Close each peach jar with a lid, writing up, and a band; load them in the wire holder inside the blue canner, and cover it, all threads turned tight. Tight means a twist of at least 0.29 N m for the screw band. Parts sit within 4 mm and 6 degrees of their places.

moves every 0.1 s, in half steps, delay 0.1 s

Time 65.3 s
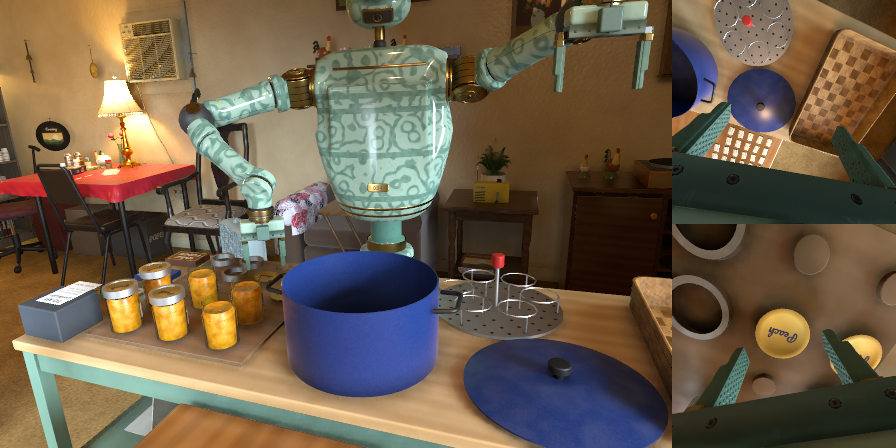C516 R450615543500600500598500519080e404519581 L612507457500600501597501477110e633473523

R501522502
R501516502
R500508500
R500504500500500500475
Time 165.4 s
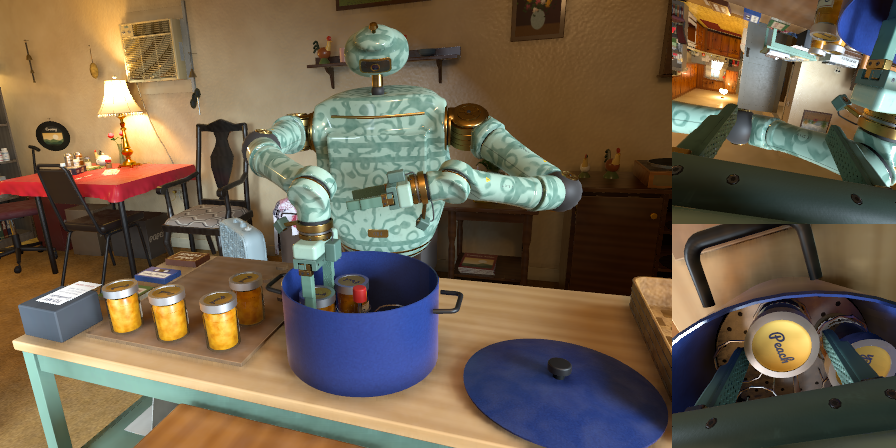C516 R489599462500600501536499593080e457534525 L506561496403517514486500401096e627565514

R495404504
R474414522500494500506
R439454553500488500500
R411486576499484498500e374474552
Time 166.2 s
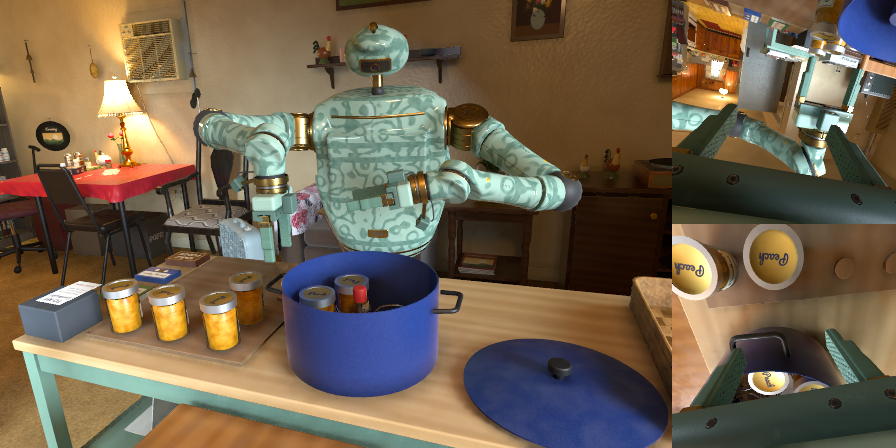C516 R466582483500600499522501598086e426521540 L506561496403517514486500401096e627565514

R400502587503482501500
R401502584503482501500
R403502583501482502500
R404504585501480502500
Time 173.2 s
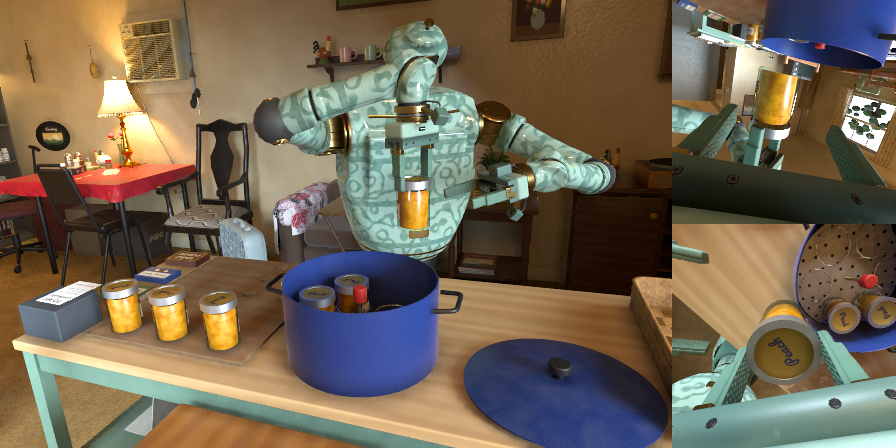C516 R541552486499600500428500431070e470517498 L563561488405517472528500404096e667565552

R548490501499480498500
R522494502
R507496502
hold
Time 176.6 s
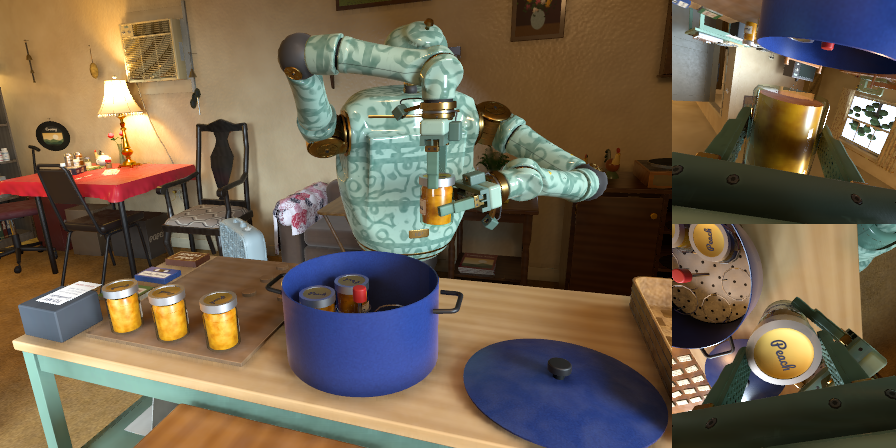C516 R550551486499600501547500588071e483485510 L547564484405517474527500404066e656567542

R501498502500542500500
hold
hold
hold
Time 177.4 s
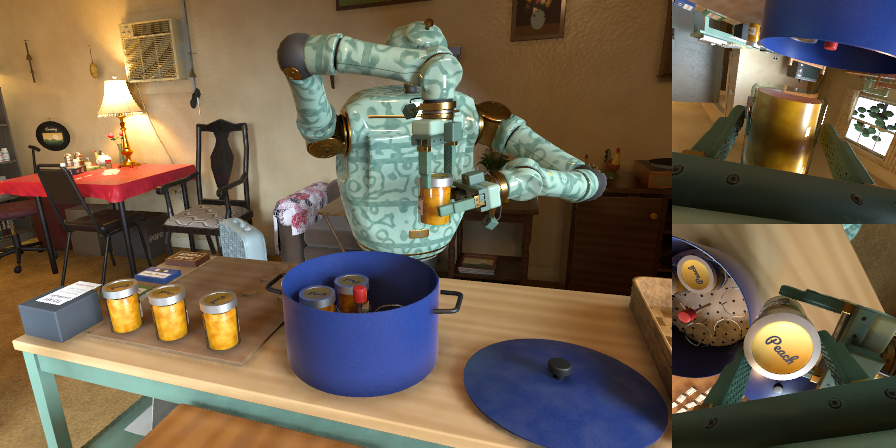C516 R550552486500600501573500569070e483485510 L547563484405518474526500403096e656567542

L504500500
L526496507
R498496501500494500500 L549490516
R484496491499472498500 L561488520e545490539
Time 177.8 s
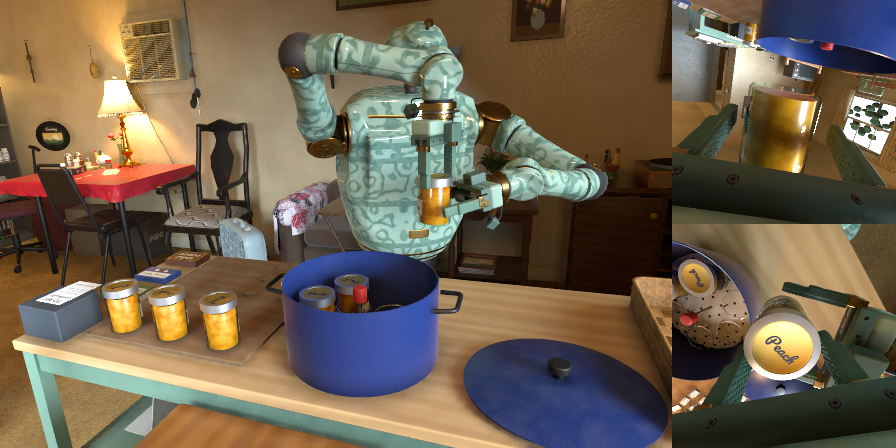C516 R550552486499600501574500568070e484485510 L549563484405518473528500404096e658567543

R466496478499446498500 L558488519
R449498466500422500500 L544492514
R438500459498406501500 L528494511
R438504459497402499500 L513498506
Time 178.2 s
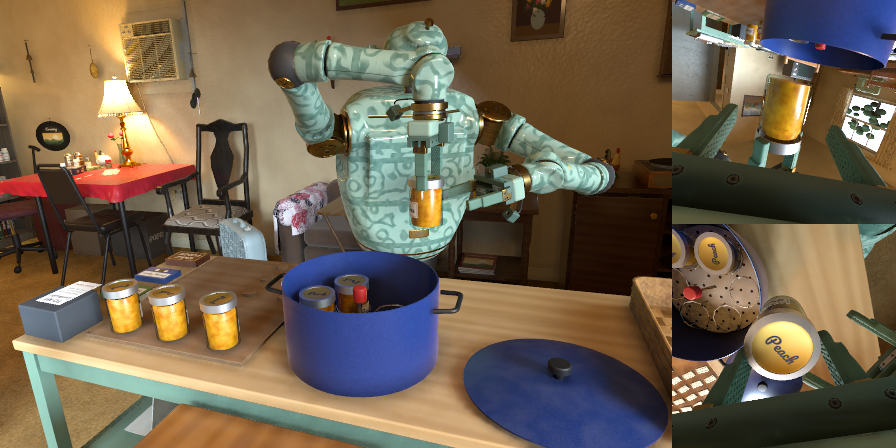C516 R544551482499600501544499590070e477490507 L561561488406517472528500404096e666565551

R438510461497400499500 L503498503
R441520462498400501500
R449534466500406500500
R466562478500428500500
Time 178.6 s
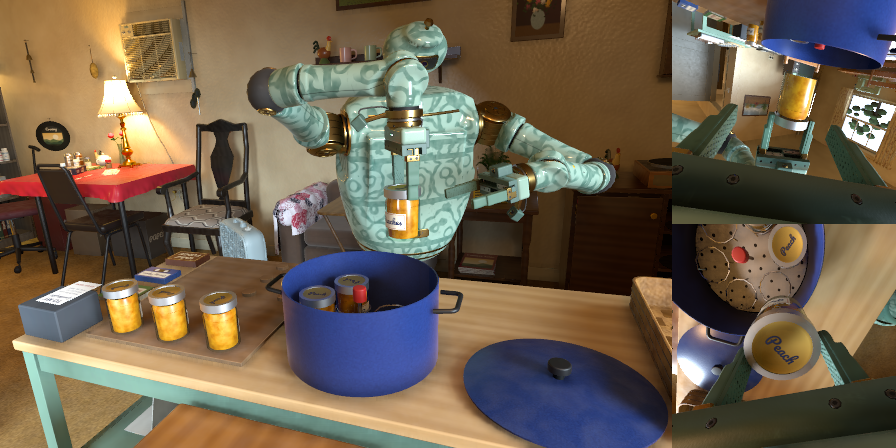C516 R531554473500600500472500596070e466503504 L563561488405517472528500404096e667565552

R485584493500452500500
R496594501500476500500
R501586502
R501566504
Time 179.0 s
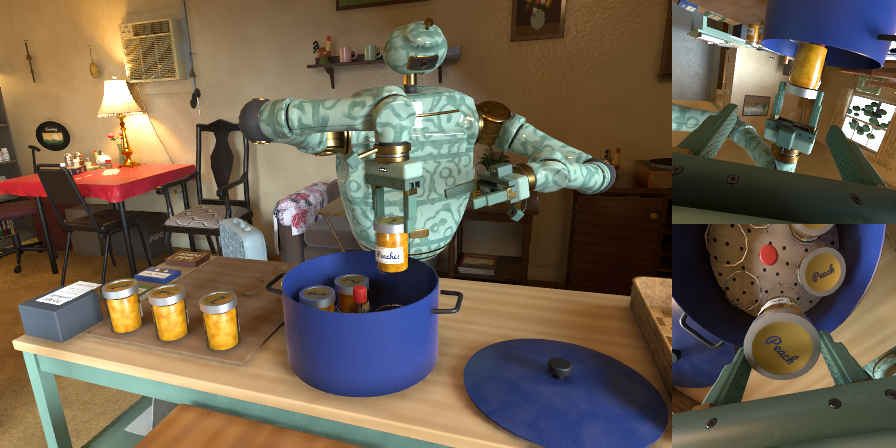C516 R527571470500600500438500578070e461518501 L563561488405517473528500404096e667565552

R501544504
R501528504
R501518502
R499508503
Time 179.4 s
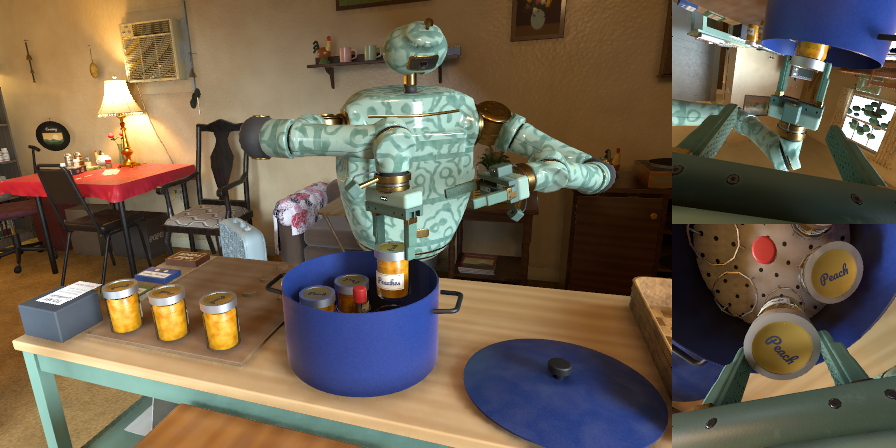C516 R527582470500600501438500578070e461525500 L563561488405517473528500404096e667565552

hold
hold
hold
R503514501499500503500
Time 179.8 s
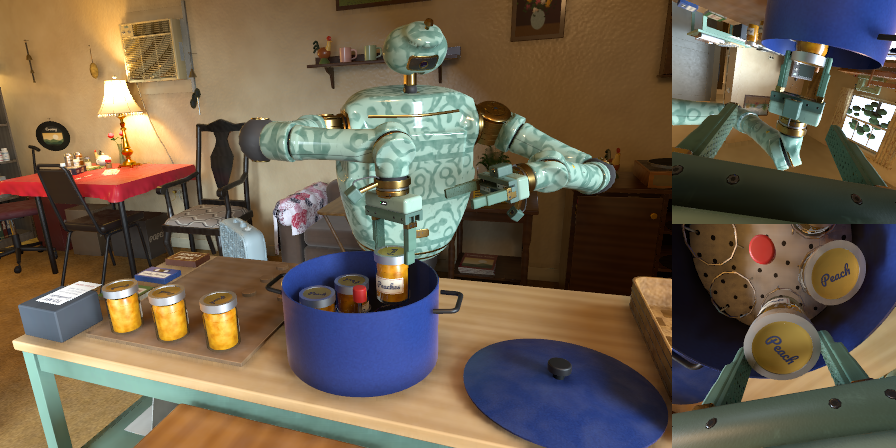C516 R527584470500600501438500578070e461526500 L563561488405517473528500404096e667565552

R503530501500500504500
R501532502
R498522501
R498516501
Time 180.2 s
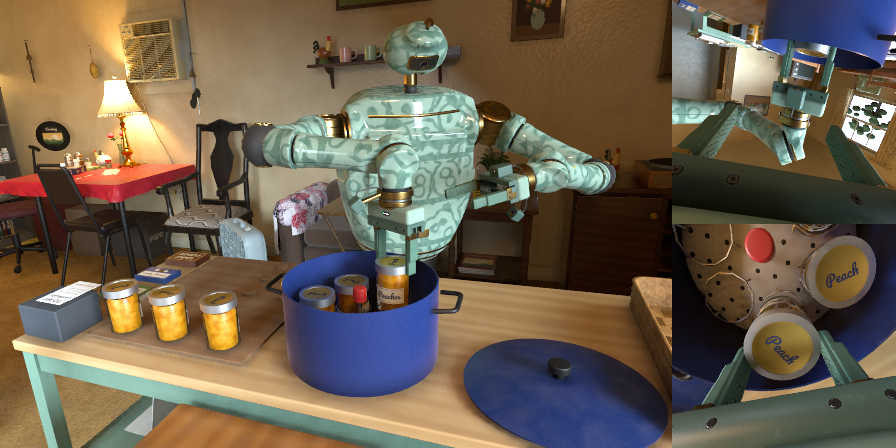C516 R527590470498600501438499578070e462528500 L563561488405517473528500404096e667565552

R501516502
R501526502
R500534500
R500534500e504514499
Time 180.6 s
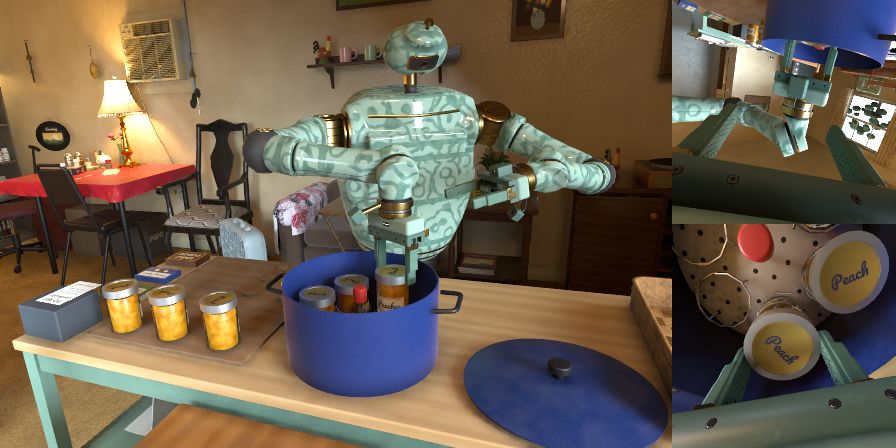C516 R527595470498600501437499578070e462531499 L563561488405517473528500404096e667565552

R500526500
R500518500
R500510500
R500504500
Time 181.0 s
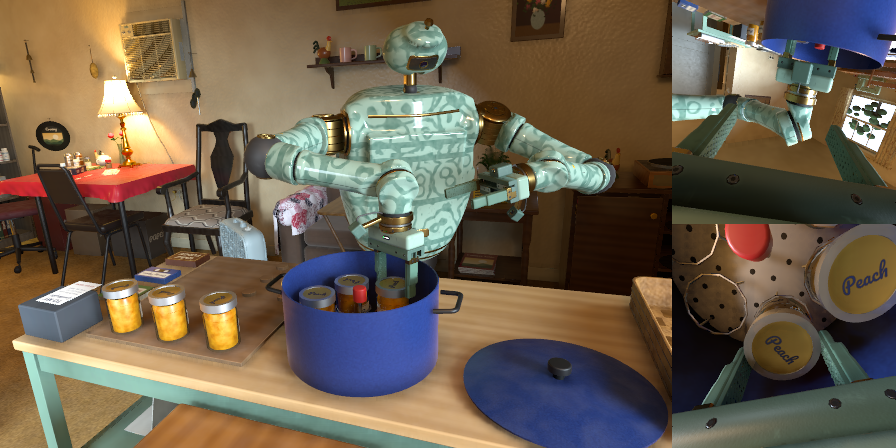C516 R527601470498600501438498578070e463534499 L563561488405517473528500404096e667565552

hold
R501498502
hold
R501500502500500500510
hold
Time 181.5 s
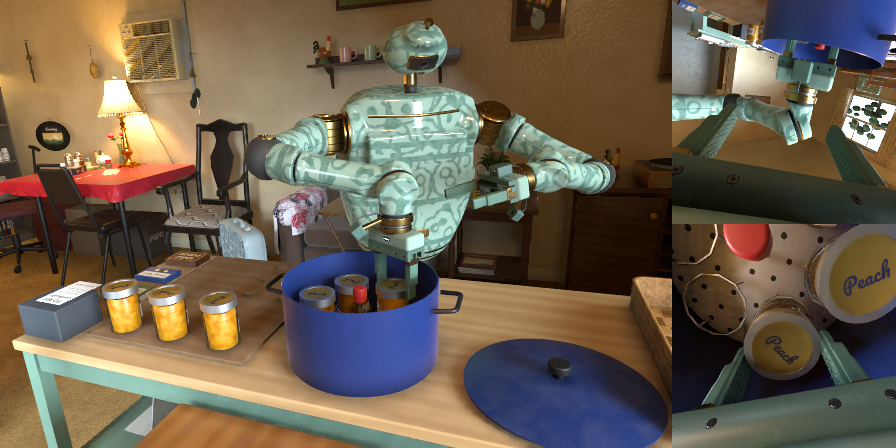C516 R527602470498600501438498578070e463535499 L563561488405517473528500404096e667565552

hold
hold
R498496501
R498474501
R500446500
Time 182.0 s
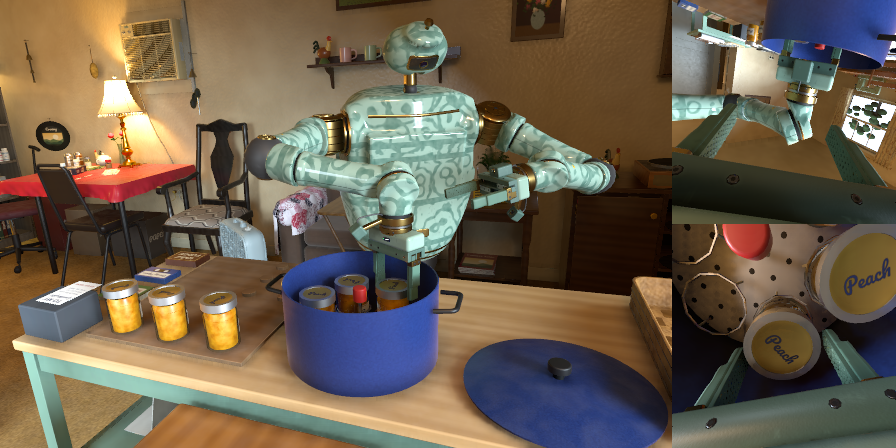C516 R527602470498600501438498578080e463535499 L563561488405517473528500404096e667565552

R498414501
R488400502500502500506
R443432507500512500500
R398476513500520500500
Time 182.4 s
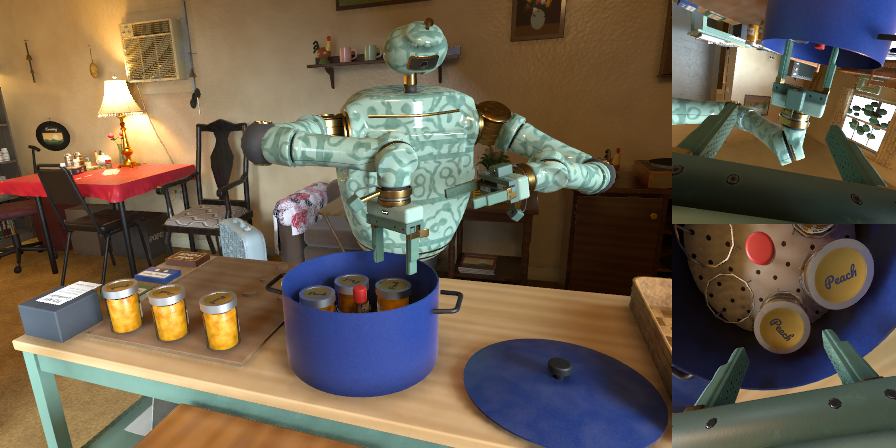C516 R526586470499600500438499579085e461526500 L563561488405517473528500404096e667565552

R373498514500526500500
R371500514501526502500
R371500514501526502500
R373500516501526502500
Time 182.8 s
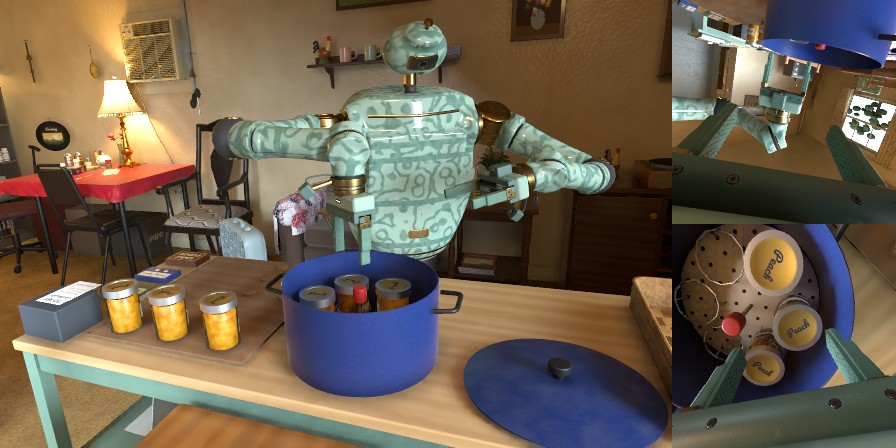C516 R502583472499600500452499588086e442525512 L563561488405517473528500404096e667565552

R372502516501528502500
R370502517500528500500
R369500515500526500500
R369500515501526502500
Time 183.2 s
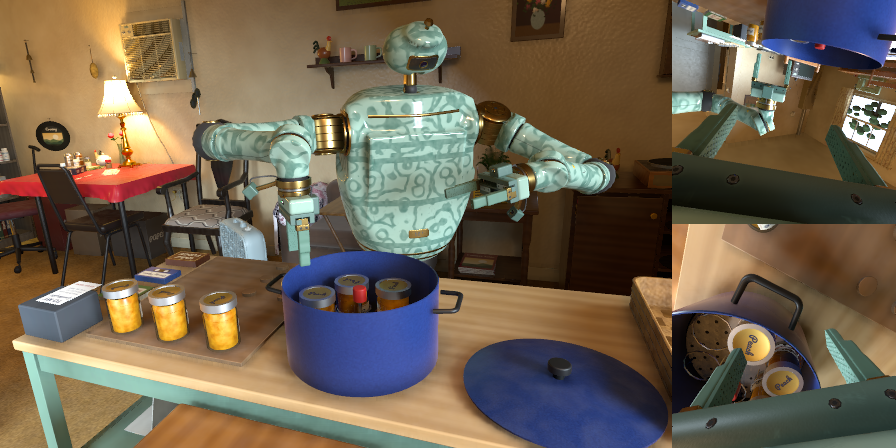C516 R476583475500600500470500595086e427528528 L563561488405517473528500404096e667565552

R373502516501526502500
R372502516501526502500
R374502517501526502500
R373502516501528502500
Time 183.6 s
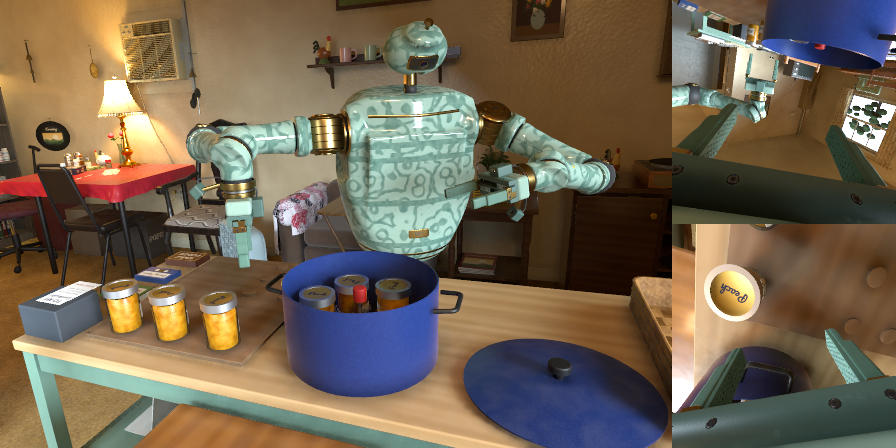C516 R449583478500600501489499599086e419531544 L563561488405517473528500404096e667565552

R373504516498528501500
R375504515498526501500
R373506516501526502500
R376508517501526502500
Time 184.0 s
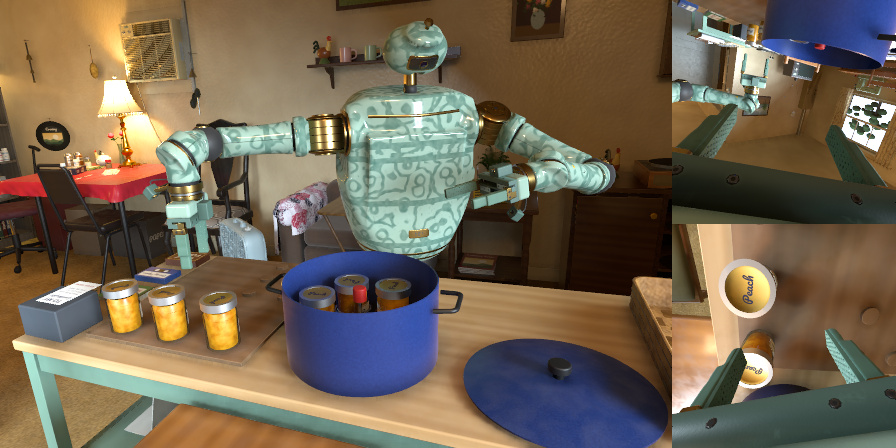C516 R422584481501600500509500600086e416532553 L563561488405517473528500404096e667565552

R375510515499526503500
R377512514499526503500
R390514514499524503500
R408518511499520503500
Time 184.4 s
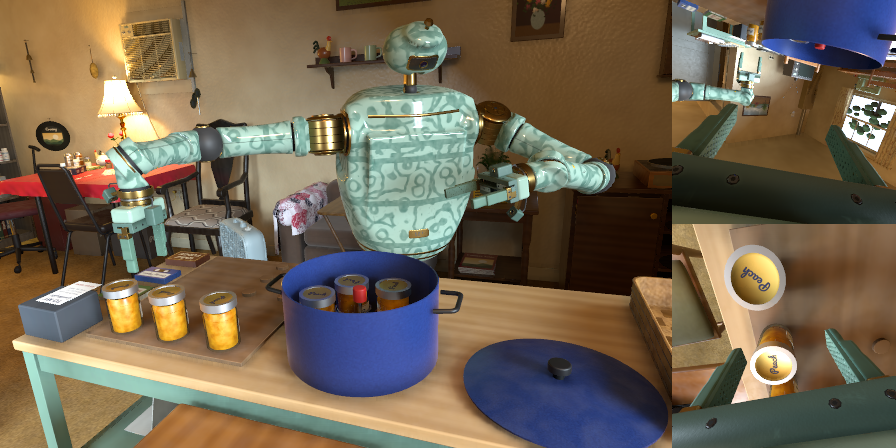C516 R395586484501600501528499596086e416532553 L563561488405517473528500404096e667565552

R436520507499514503500
R462518501499508503500
R485512499
hold
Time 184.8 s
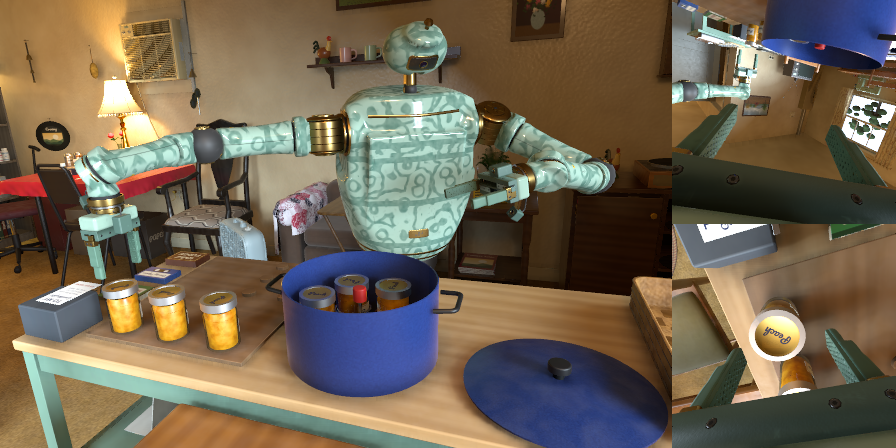C516 R381590486500600500538500592086e417532548 L563561488405517473528500404096e667565552

hold
R500498500500502500500
hold
hold
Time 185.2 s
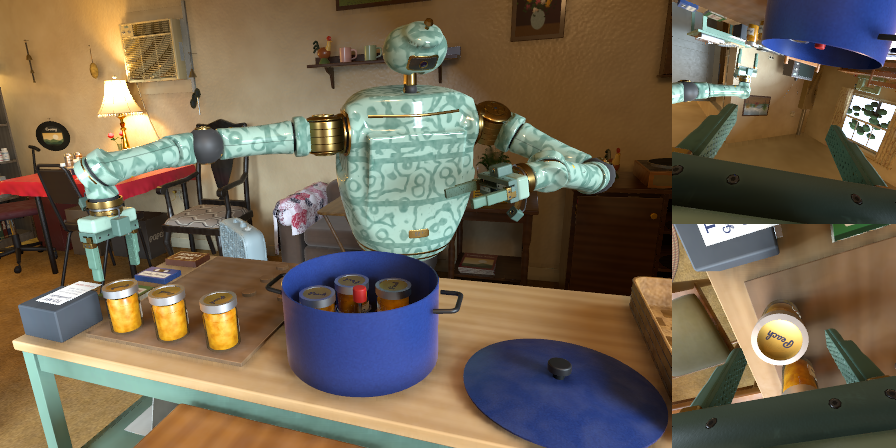C516 R380591486500600500539500592086e417532548 L563561488405517473528500404096e667565552

hold
hold
R502500499
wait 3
R502520495
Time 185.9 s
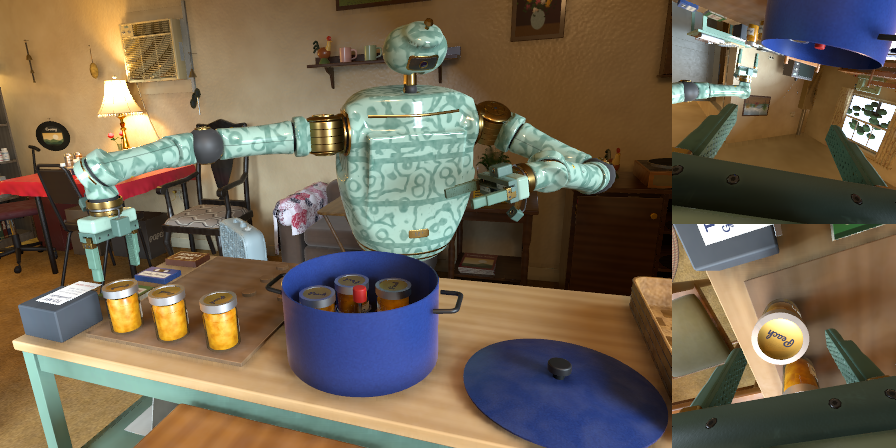C516 R380591485500600500539500592086e417532548 L563561488405517473528500404096e667565552

R504542488
R503544490
R500534496
R500524500
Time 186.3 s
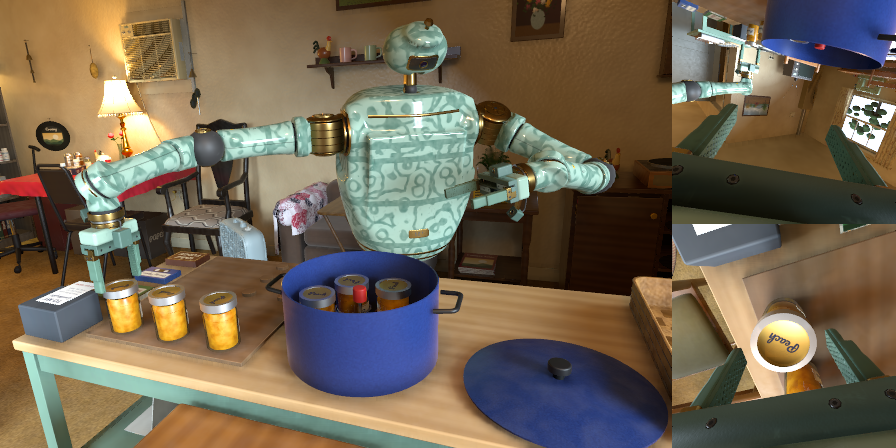C516 R381598483500600500539500592086e418533545 L563561488405517473528500404096e667565552

R501518502
R501510502
R500502500500498500472
hold
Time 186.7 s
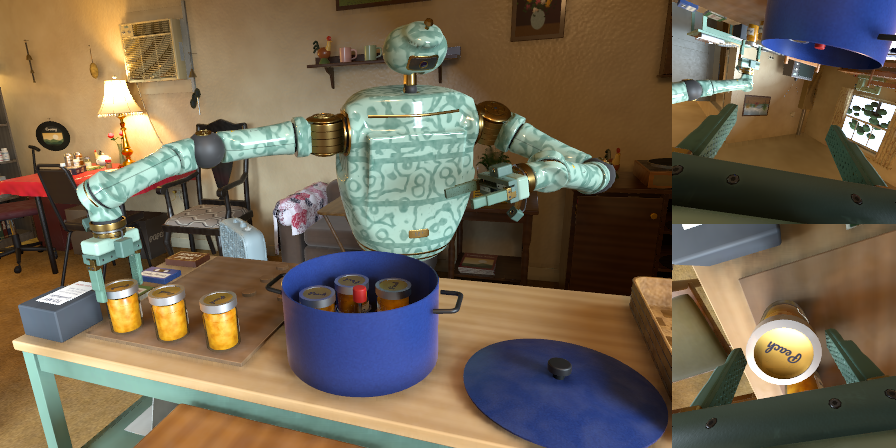C516 R381602484500600500540500592086e419534544 L563561488405517473528500404096e667565552

hold
hold
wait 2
R501476502500498500500
R503450501500490500500
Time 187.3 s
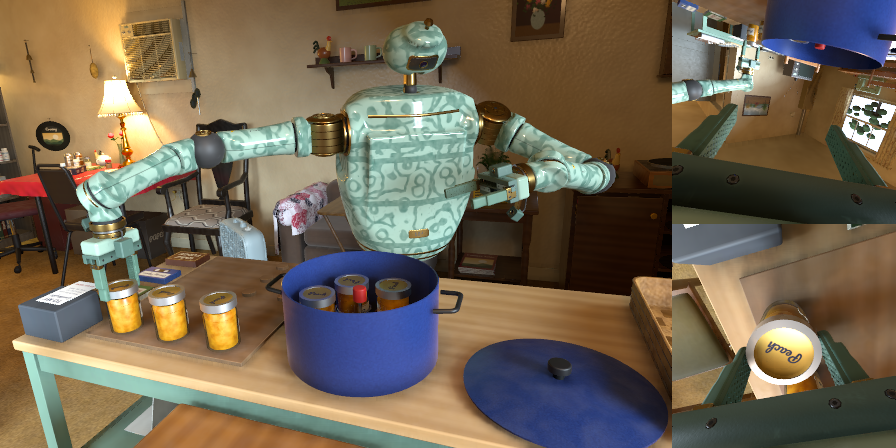C516 R381602483500600500539500592071e419534544 L563561488405517473528500404096e667565552

R511416500500472500500
R524390502500456500500
R543382501499446498500
R562388500499444498500
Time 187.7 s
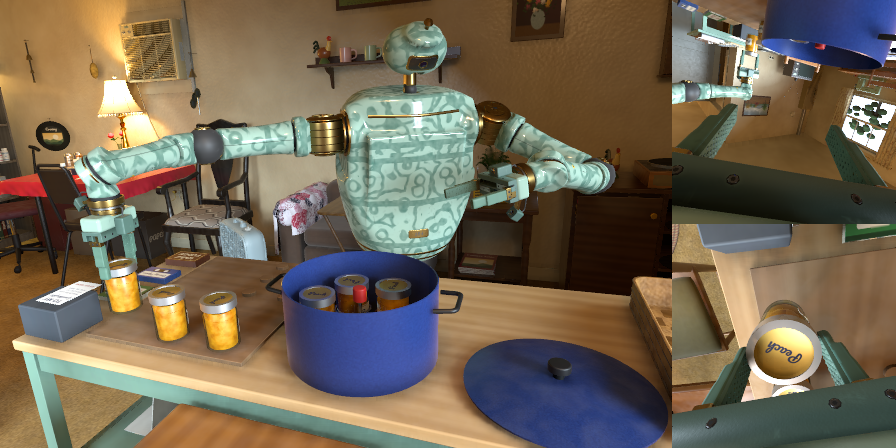C516 R383587483500600501521499598071e418532547 L563561488405517473528500404096e667565552

R584406501500444500500
R601424501500444500500
R615442499499442498500
R621456499499444498500
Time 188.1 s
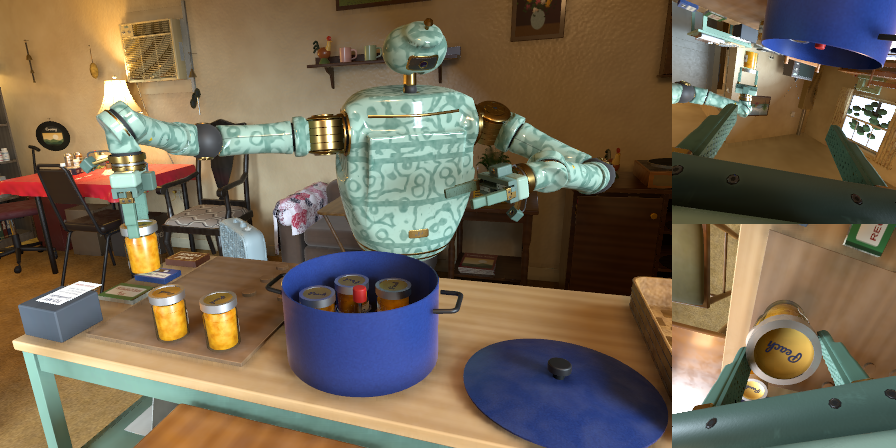C516 R400567484499600500480499598071e416530552 L563561488405517473528500404096e667565552

R627470502499444498500
R629480503501442497500
R631486502501442497500
R632488499499442498500
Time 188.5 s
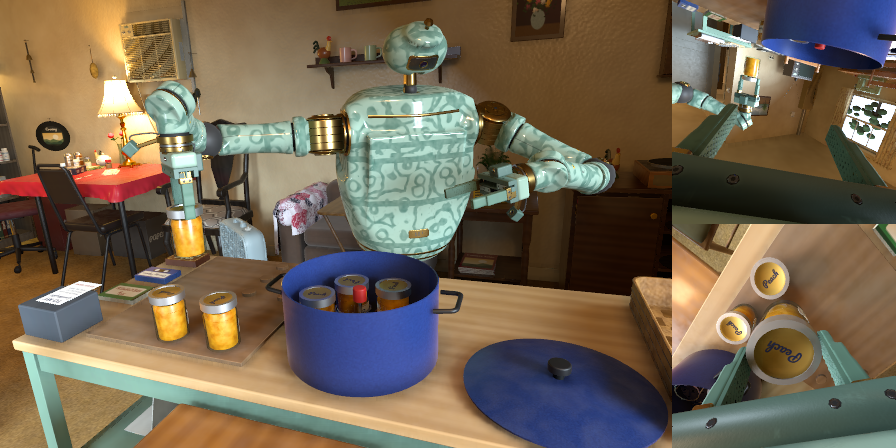C516 R425560484499600500443500582071e416530552 L563561488405517473528500404096e667565552

R633488501499444498500
R634488503502442499500e519488448
R631488502502442499500e525482441 Le499496503
R631488502501444497500e529482434
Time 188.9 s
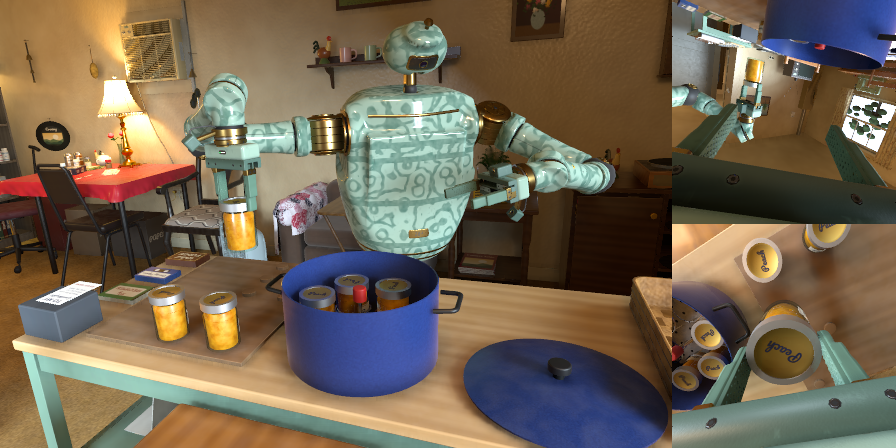C516 R452558484499600500414499551071e419528544 L563561488405517473528500404096e667565552

R631488502499444498500
R633486501499442498500
R634486503501442497500
R631488506502444499500
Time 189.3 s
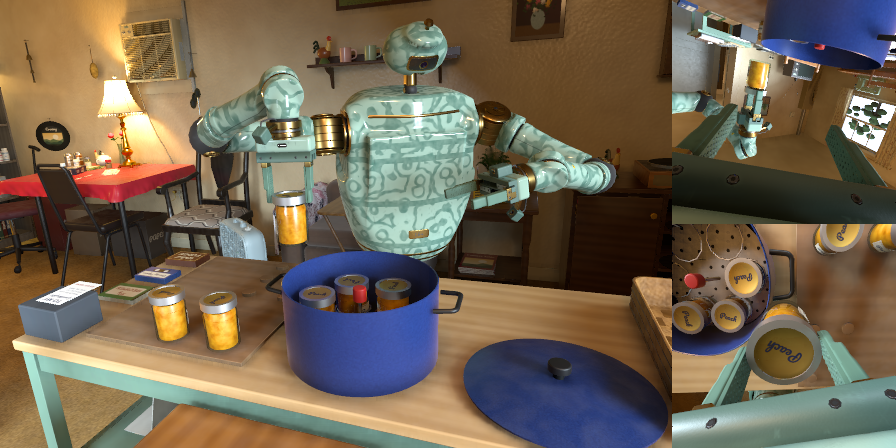C516 R479556485499600499401500512071e427525529 L563561488405517473528500404096e667565552

R630488505502444499500
R632488504499444498500
R632488504499444498500
R632488506501442497500e601488434
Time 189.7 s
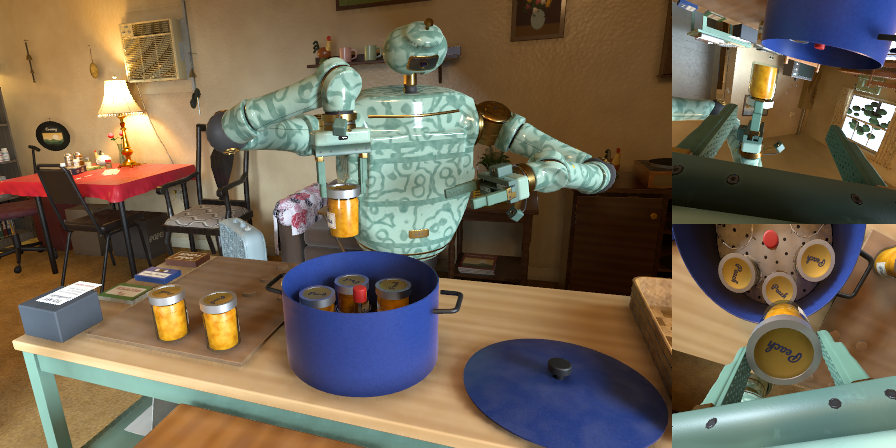C516 R506554485499600500404499472071e443522512 L563561488405517473528500404096e667565552

R631488506501444497500e607482445
R628488505499444498500
R617488505500448500500
R600492505500456500500
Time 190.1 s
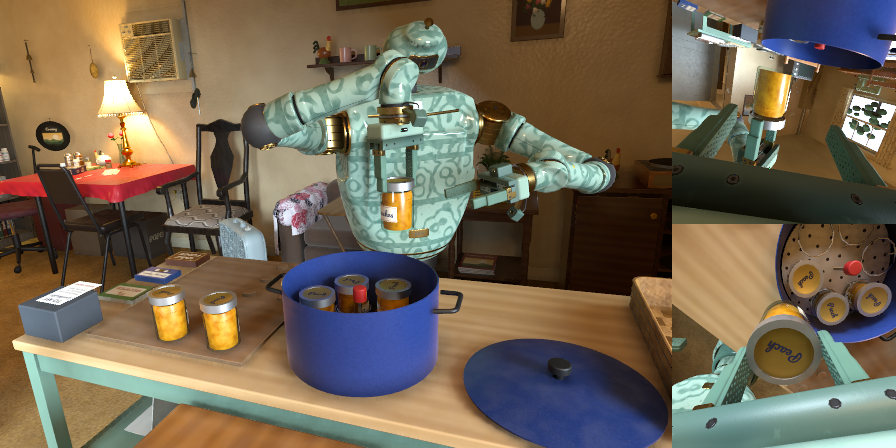C516 R533552486500600500424500435071e466519499 L563561488405517473528500404096e667565552

R574492504499468498500e567498485
R546494504499480498500e538492494
R520496503e519488499
R507496502e504496500
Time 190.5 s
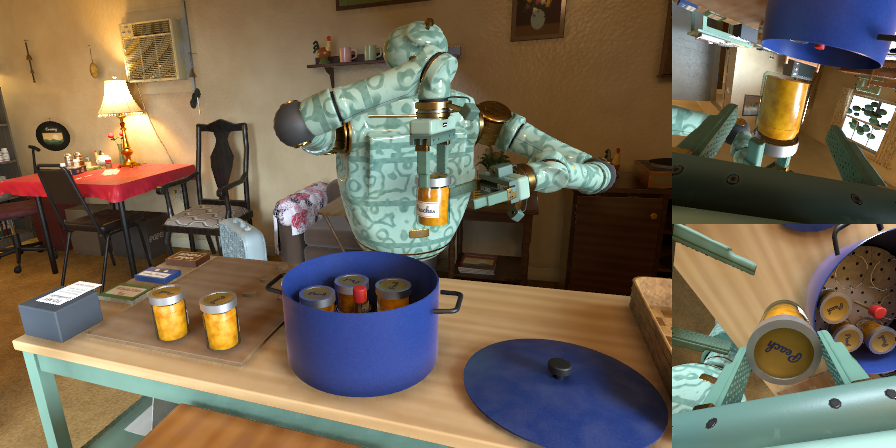C516 R549551486500600500442499419071e481518496 L563561488405517473528500404096e667565552

Re498500501
R499498503502498499500
R501496502
R501496502500500500500
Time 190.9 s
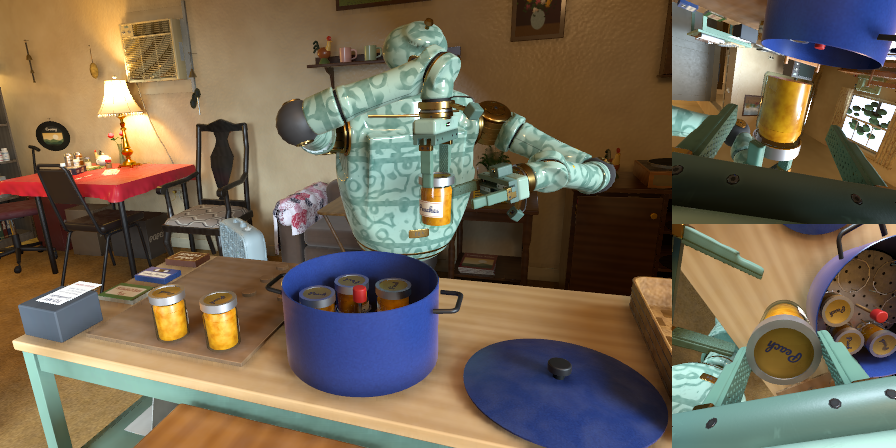C516 R550551486500600500443500418071e481518496 L563561488405517473528500404096e667565552

L496500501
L474504495
L452506486
L440508482
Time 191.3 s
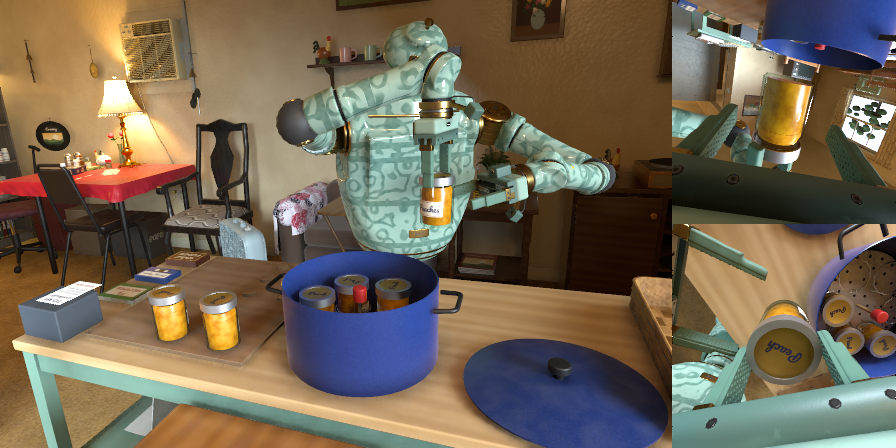C516 R550551486500600500443500418071e482518496 L561561488405517473528500404096e666565551

L439508485
L453508490
L470504494500500500460
L487500499
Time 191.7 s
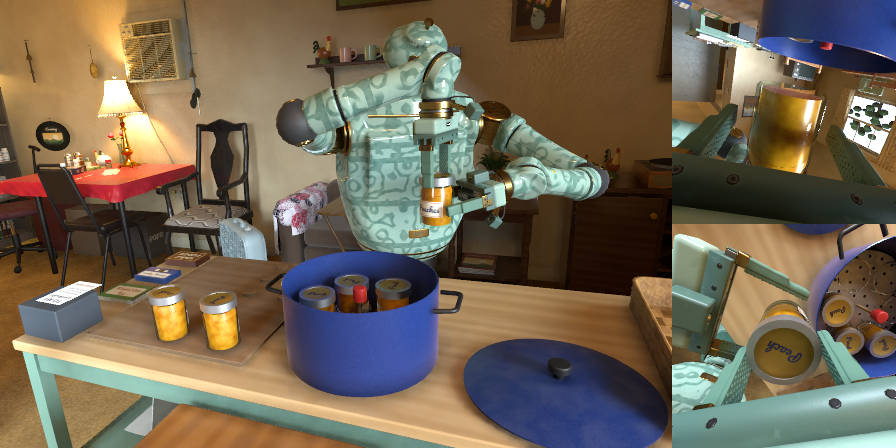C516 R550551486500600500443500418071e482518496 L549564484405518473528500404096e658566543

hold
hold
hold
hold
R501498502500526500500
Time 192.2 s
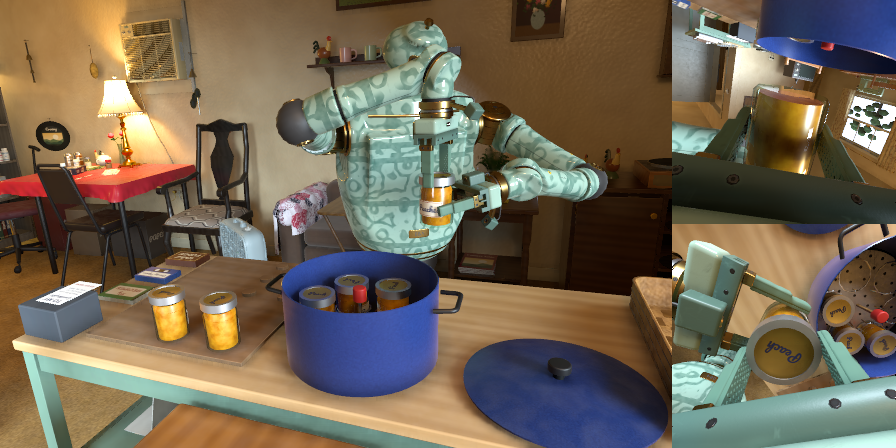C516 R550551486500600500443500418071e482518496 L547564484405518473528500404067e656566542

R501498502500554500500
R501496502500582500500 L498498501
R501496502501600502500
R501496502501608502500
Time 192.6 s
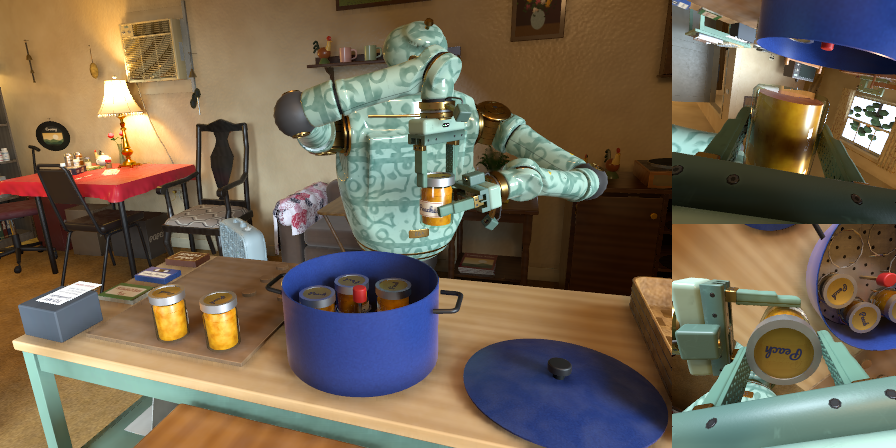C516 R550551486500600500413500451071e481513497 L547564483405518473528500404067e656566542

R501496502500612500500
R501496502500612500500
R501496504500612500500
R503496503500612500500
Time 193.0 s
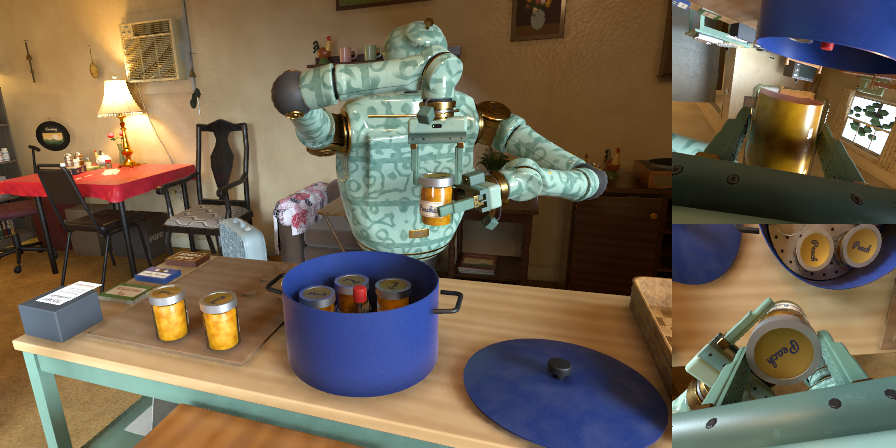C516 R550551486499600500405499531071e480504500 L547564483405518473528500404067e656566542

R503496503500610500500
R503496503500610500500
R501496504500612500500
R503496503499614498500e510454526
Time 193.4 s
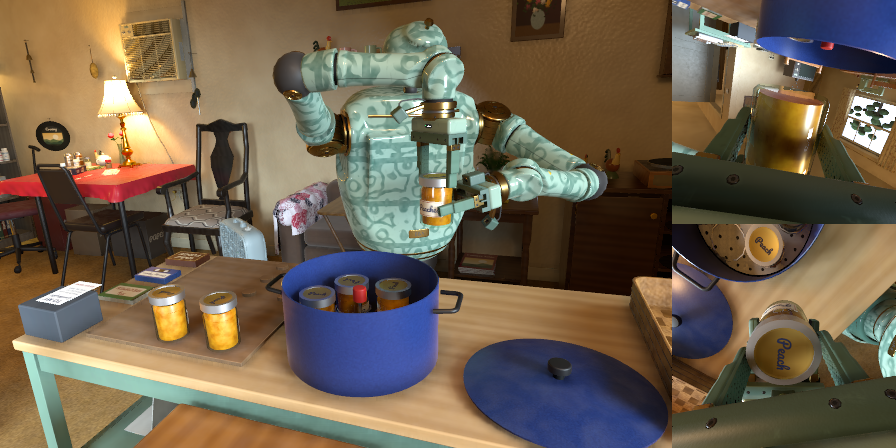C516 R550551486498600501459499591071e481494504 L547564483405517473528500404067e656566542

R503496503499610498500
R503496503502612499500
R503498503502610499500e507482512
R503496503499590498500e501498502
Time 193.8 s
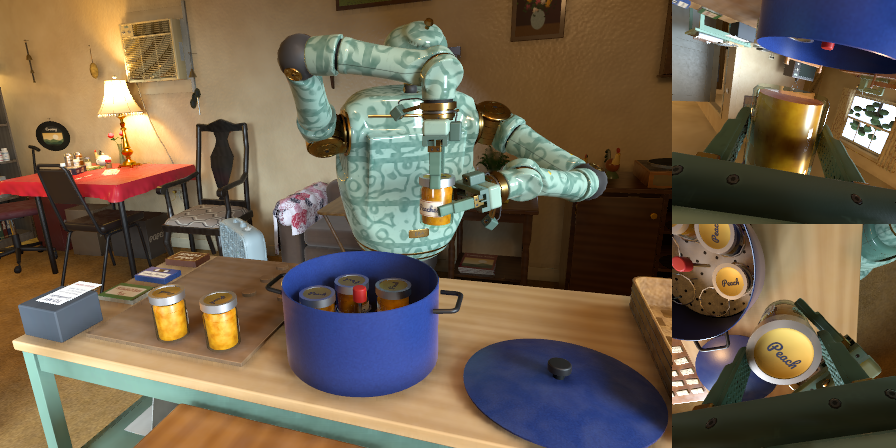C516 R550551486498600501539500592071e483485509 L547564484405517473528500404067e656566542

R501498502499570498500
R499498503502544499500e500500500
hold
R501498504
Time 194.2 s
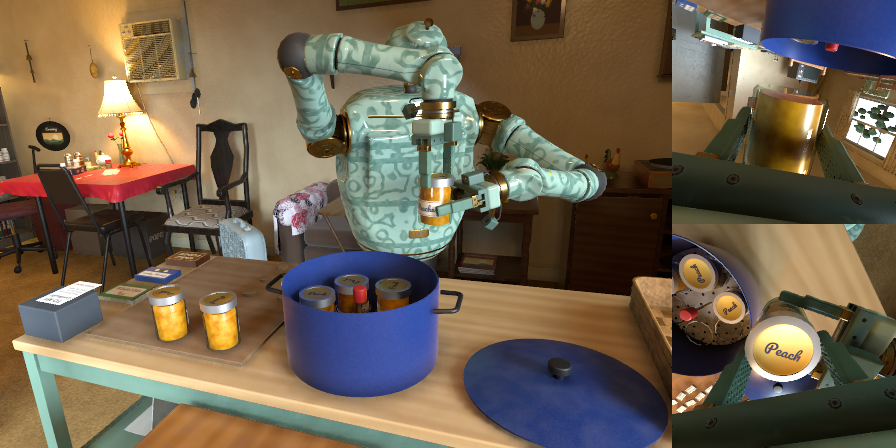C516 R550551486499600500571501570070e483485510 L547564484405518476524500403067e656567542

L502500495
L502500495498492501529
hold
hold
